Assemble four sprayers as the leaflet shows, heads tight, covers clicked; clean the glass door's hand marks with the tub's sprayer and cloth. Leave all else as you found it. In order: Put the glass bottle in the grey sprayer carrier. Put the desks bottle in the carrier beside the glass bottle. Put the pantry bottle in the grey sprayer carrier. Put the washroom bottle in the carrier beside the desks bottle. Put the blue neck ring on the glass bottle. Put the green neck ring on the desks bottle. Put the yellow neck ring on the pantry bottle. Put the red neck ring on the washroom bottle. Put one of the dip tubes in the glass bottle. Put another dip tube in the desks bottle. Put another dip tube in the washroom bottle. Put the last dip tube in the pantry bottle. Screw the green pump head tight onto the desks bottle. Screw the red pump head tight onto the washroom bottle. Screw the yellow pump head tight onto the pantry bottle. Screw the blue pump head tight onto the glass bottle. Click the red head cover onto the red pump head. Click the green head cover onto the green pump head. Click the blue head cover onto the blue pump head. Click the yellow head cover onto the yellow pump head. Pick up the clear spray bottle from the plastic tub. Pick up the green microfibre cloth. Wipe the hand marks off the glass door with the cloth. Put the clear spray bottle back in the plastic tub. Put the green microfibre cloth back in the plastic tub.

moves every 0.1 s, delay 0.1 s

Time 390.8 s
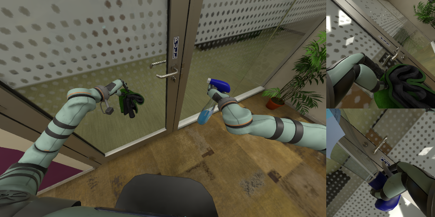C551 R563583350554512583417492555023t514522604i518561605m504553605e623566268 L455590353528582550459557429005t507480605i517463604m503460606e389601266 E505546

R500497499506501517500
R500498499504501512500
R501498499503501506500
hold
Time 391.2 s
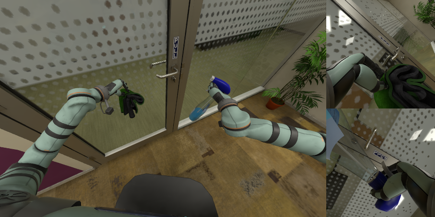C551 R562583350552518583423468555023t513522604i518561605m504553605e622573266 L455590353528582550459557429005t507480605i517463604m503460606e389601266 E505546

hold
hold
hold
hold
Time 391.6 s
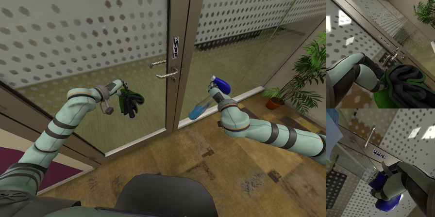C551 R563583350552518583424467555023t513522604i518561605m504553605e622574265 L455590353528582550459557429005t507480605i517463604m503460606e389601266 E505546

R500499498
R501499498
hold
hold
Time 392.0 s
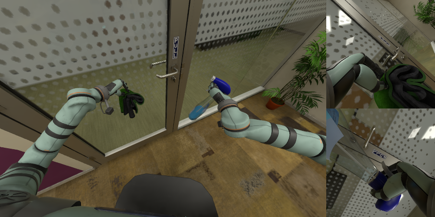C551 R563583350552518583424467555023t513522604i518561605m504553605e623574265 L455590353528582550459557429005t507480605i517463604m503460606e389601266 E505546

hold
hold
hold
hold
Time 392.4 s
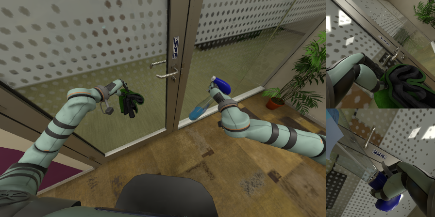C551 R563583350553518583424467555023t513522604i518561605m504553605e623574265 L455590353528582550459557429005t507480605i517463604m503460606e389601266 E505546

hold
B498494493
B495483480
R504498497 B491472467
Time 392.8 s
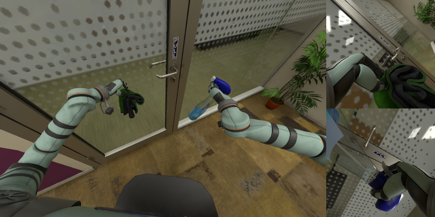C551 R563583350553518583423467555023t513522604i518561605m504553605e624574264 L455591353528582550459557429005t507480605i517463604m503460606e390601266 E505546

B487461454
B484452443
B482447436
B480443432
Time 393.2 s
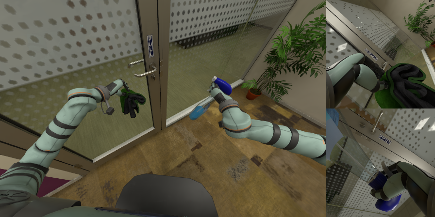C551 R564583349553518583424467555023t513522604i518561605m504553605e629573259 L456591353528582550459557429005t507480605i517463604m503460606e395601267 E505546

B480442431
B481445433
B482450439
B485456448
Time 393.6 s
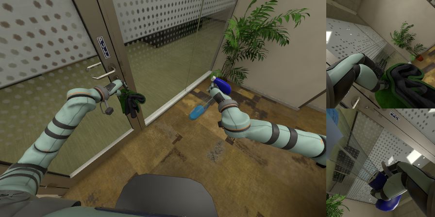C551 R563583349552518583424467555023t513522604i518561605m504553605e622574265 L455590353528582550459557429005t508480605i517462604m503461606e388601266 E505546

B489466459
Rt503508499i501496500m499499500 L496500500 B493478473
B497489488
B501497496
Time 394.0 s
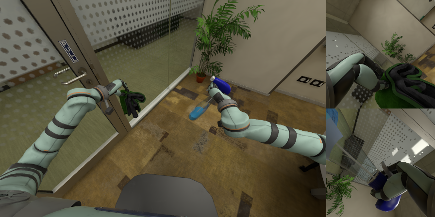C551 R562583350552518583424466555023t513521604i518561605m504553605e620574266 L454590354527582550459557429005t509479605i517462604m503461606e386601267 E505546

B505500494
B509500487
L503498499500501500500 B513498481
L504497499 B517497475
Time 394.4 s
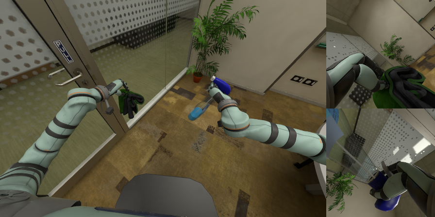C551 R563583350553517583423467555023t515521604i519561605m503553605e624574266 L455591354528582550459558429005t509479605i517462604m503461606e390601267 E505546

B521496469
B525496464
B528495459
B531494453
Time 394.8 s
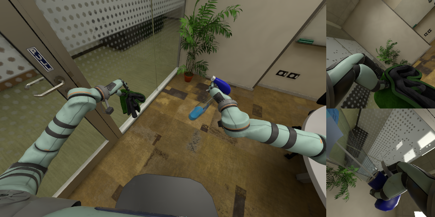C551 R563583350553518583424467555024t515521604i519561605m503553605e623574265 L455590354529582550458557429005t510479605i517462604m503461606e390601270 E505546

Li497517490 B534493448
B538492443
B541492439
B543491435
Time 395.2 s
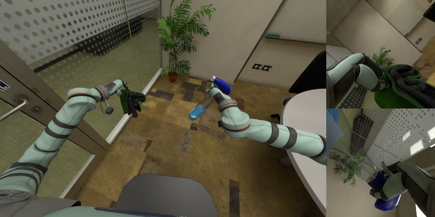C551 R563583350553518583424467555023t515521604i519561605m503553605e625574265 L455590354529582550459557429005t510479605i518462604m503461606e391601272 E505546

B545490432
B547489429
B549489426
B551489423
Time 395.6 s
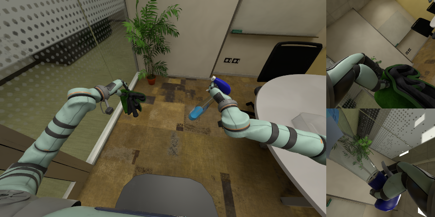C551 R563583350553518583424467555024t515521604i519561605m503553605e623574265 L455590354529582550459557429005t511479605i518461604m503461606e389601266 E505546

B553488421
B553488420
B554487418
Lt503468488 B555487417
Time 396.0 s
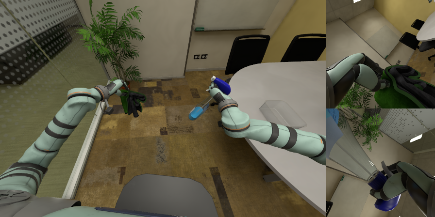C551 R563583350553518583424467555024t515521604i519561605m503553605e623574265 L455591353529582550459557429005t513479605i518461604m503461606e389601266 E505546

B555487417
B554487417
B554487417
B554488419
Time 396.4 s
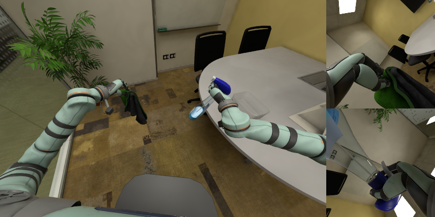C551 R563583349552518583424467555024t515521604i519561605m503553605e623573265 L455591353529582550459557429005t514478605i518460605m503461606e389600266 E505546

B553488420
Rt500509498i499496499 B551488423
B550489425
B548489427
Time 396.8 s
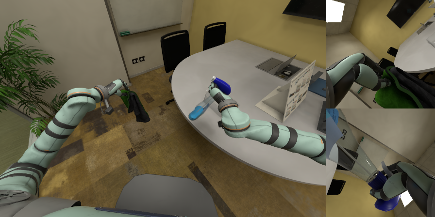C551 R563583349552518583424467555023t514521604i519561605m503553605e623573264 L455591353529582550459557429004t515478605i518460605m503462606e389600266 E505546

B546490430
B544491434
B542491438
B539491442
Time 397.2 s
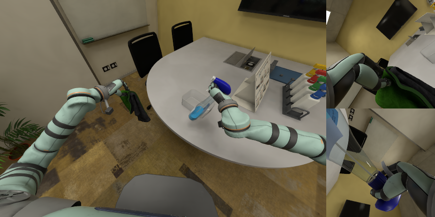C551 R563583349552518583424467555023t514522604i518560604m503553605e623573264 L455590353529582550459557429004t516478605i518460605m503462606e389600266 E505546

B536493446
B533494450
B529494456
B526495461
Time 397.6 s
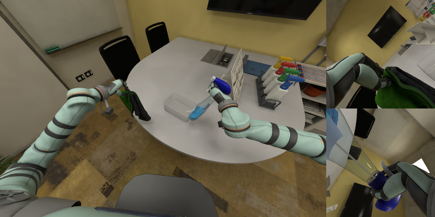C551 R563583349552518583424467555023t514522604i518560604m503553605e624573264 L455590353529582550459557429004t516478605i518460605m503462605e390600269 E505546

B522496466
B518496473
B515497478
B511498484
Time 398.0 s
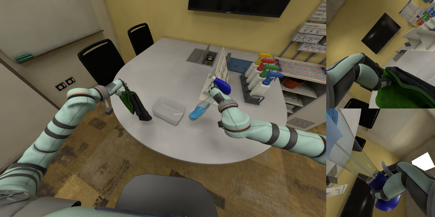C551 R563583349552518583424467555023t514521604i518560604m503553605e623573264 L455590353529582550459557429004t517478605i518460605m503463605e389600265 E505546

B507499490
hold
hold
hold
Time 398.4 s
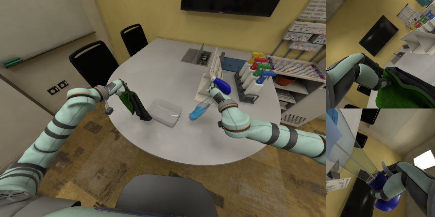C551 R563583349552518583424467555023t513521604i518560604m503553605e622573264 L455590353528582550459557429004t517478605i518460605m503463605e388600265 E505546

hold
hold
hold
hold
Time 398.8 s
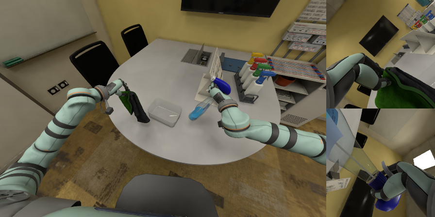C551 R563583350553518583424467555023t514521604i518560604m503553605e623574265 L455590353529582550459557429004t517478605i518460605m503463605e389601267 E505546

hold
hold
R500498498500500500500
hold
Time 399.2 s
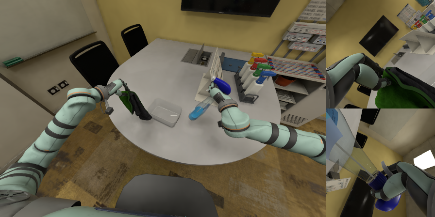C551 R563583350552518583424467555023t514521604i518560604m503553605e623574265 L455590353529582550459557429004t517478605i518460605m503463605e389601266 E505546

hold
hold
hold
hold
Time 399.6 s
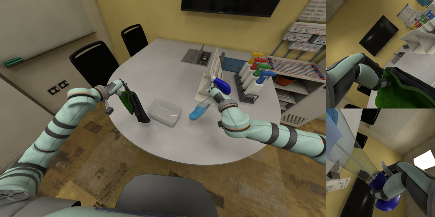C551 R563583350553518583423467555023t514521604i518560604m503553605e623573265 L455590353529582550459557429004t517478605i518460605m503463605e389601266 E505546

hold
hold
hold
hold
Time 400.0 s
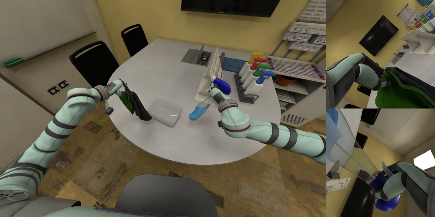C551 R563583350553518583423467555023t514521604i518560604m503553605e623574265 L455590353529582550459557429004t517478605i518460605m503463605e389601266 E505546

hold
Rt502508499m500498499
hold
hold
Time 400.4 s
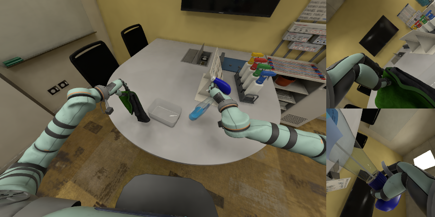C551 R563583350553518583423467555023t514521604i518560604m503553605e623574265 L455590353529582550459557429004t517478605i518460605m503463605e389601266 E505546

hold
hold
hold
hold
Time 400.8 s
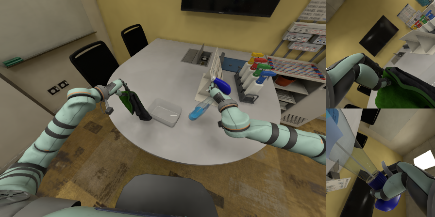C551 R563583350553518583423467555023t514521604i518560604m503552604e623574265 L455590353529582550459557429004t517478605i518460605m503463605e389601266 E505546

hold
hold
hold
hold
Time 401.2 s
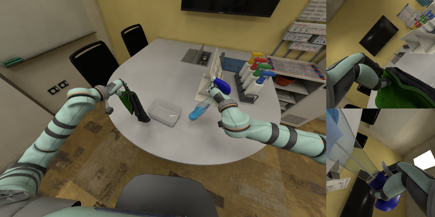C551 R563583350553518583423467555023t514521604i518560604m503552604e623574265 L455590353529582550459557429004t517478605i518460605m503463605e389601266 E505546

hold
Rt501509498i499497500m501500500
hold
hold
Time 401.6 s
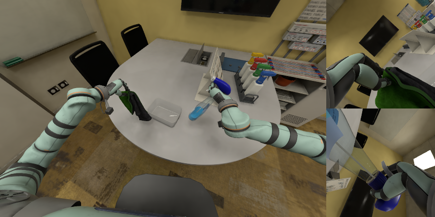C551 R563583350553518583423467555023t514521604i518560604m503552604e623574265 L455590353529582550459557429004t517478605i518460605m503463605e389601266 E505546

hold
hold
hold
hold
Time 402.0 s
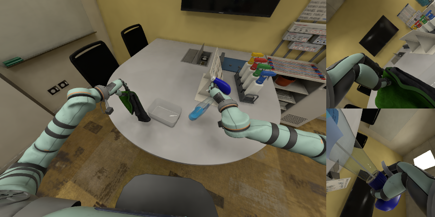C551 R563583350553518583423467555023t514522604i518561605m504553604e623574265 L455590353529582550459557429004t517478605i518460605m503463605e389601266 E505546

hold
hold
hold
hold
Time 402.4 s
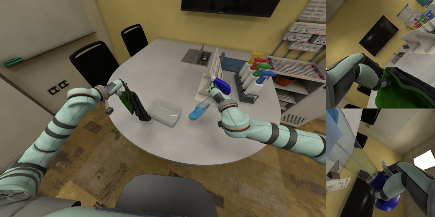C551 R563583350553518583423467555023t514522604i518561605m504553604e623574265 L455590353529582550459557429004t517478605i518460605m503463605e389601266 E505546

hold
hold
R493498501500499499500
R485497504500497497500
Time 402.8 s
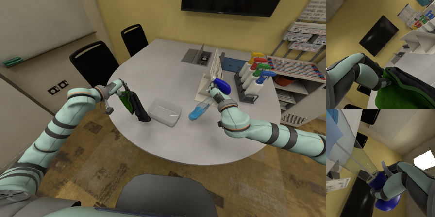C551 R563583350553518583423467555023t514522604i518561605m504553604e623574265 L455590353529582550459557429004t517478605i518460605m503463605e389601266 E505546

R474496508500495495500
R463495512500493494500
R456494515500492492500e477499532
R453494515500491491500e474495533
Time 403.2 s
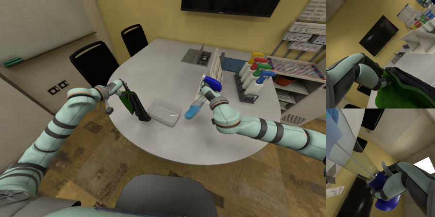C551 R552582354548514587418473550023t514522604i518561605m504553604e617576273 L455590353528582550459557429004t517478605i518460605m503463605e389601266 E505546

R452494515500490491500e472494532
R451493515500490491500e471492531
R452494516500490491500e469489529
R454495515500490492500e469487526
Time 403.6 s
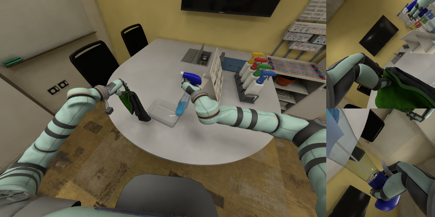C551 R533580360539508592409484539023t514522604i518561605m504553604e604573287 L455590353529582550459557429004t517478605i518460605m503463605e389601266 E505546

R461498512500492493500
R470501509499494494500
R483502505499496496500
R493503501
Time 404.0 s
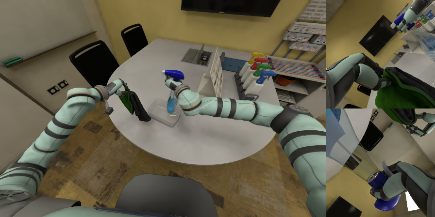C551 R512580368527503596404497527022t515522604i518561605m504553604e592570296 L455590353529582550459557429004t517478605i518460605m503463605e389600266 E505546

R498501500500498500500
hold
hold
R501498498
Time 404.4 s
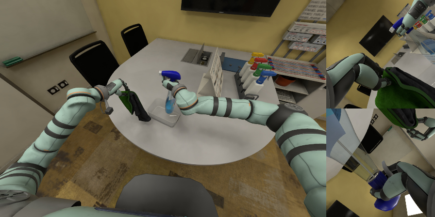C551 R510581369524503597403498525022t515522604i518561605m504553604e591570297 L455590353529582550459557429004t517478605i518460605m503463605e389600266 E505546

Rt499507499i500495500m499499500
hold
hold
hold
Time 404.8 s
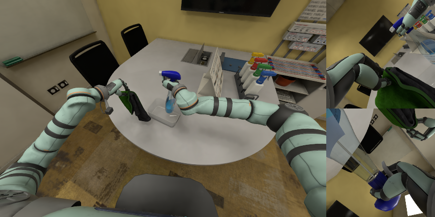C551 R510581369524503597403498524023t515522604i518561605m503553604e591570297 L455590353529582550459557429004t517478605i518460605m503463605e389600266 E505546

hold
hold
hold
hold
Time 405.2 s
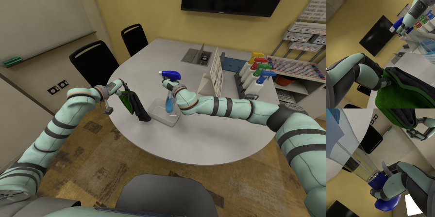C551 R510581369524503597403498524023t514521604i518561605m503553604e591570297 L455590353529582550459557429004t517478605i518460605m503463605e389600266 E505546

hold
hold
hold
hold
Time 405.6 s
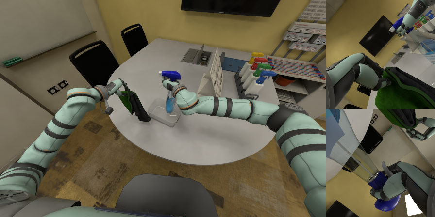C551 R510581369524503597403498524023t514521604i518561605m503553604e591570297 L455590353529582550459557429004t517478605i518460605m503463605e389600266 E505546

hold
hold
hold
hold
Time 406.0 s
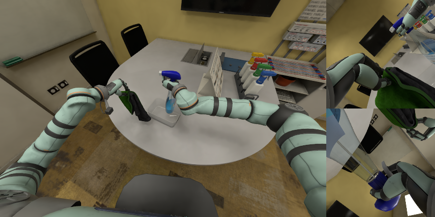C551 R510581369524503597403498524023t514521604i518561605m503553604e591570297 L455590353529582550459557429004t517478605i518460605m503463605e389600266 E505546

hold
hold
hold
hold
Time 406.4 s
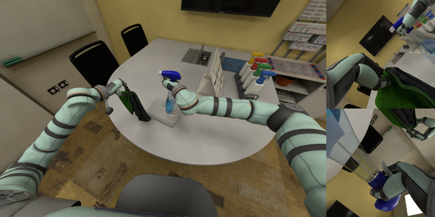C551 R510581369524503597403498524023t514521604i518561605m503553604e591570297 L455590353529582550459557429004t517478605i518460605m503463605e389600266 E505546

hold
Rt498508499i500496499
hold
hold
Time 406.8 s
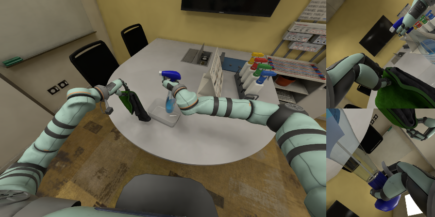C551 R510581369524503597403498524023t514521604i518560605m503553604e591570297 L455590353529582550459557429004t517478605i518460605m503463605e389600266 E505546

hold
hold
hold
hold
